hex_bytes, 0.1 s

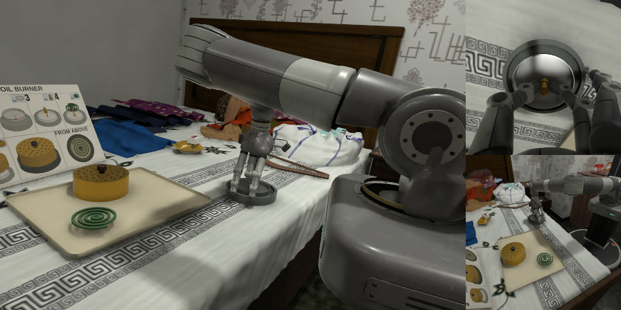R 109 368 982, 0 100 0, -36 0 -93, 12, tips 0 -17 174, 30 95 176, 0 18 177, -30 96 176. Base. Camera 413, 3 28 96, 99 -12 0

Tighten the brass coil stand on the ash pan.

80580A7FF7FC801889FFF800800800800800800800800800800800800800800800
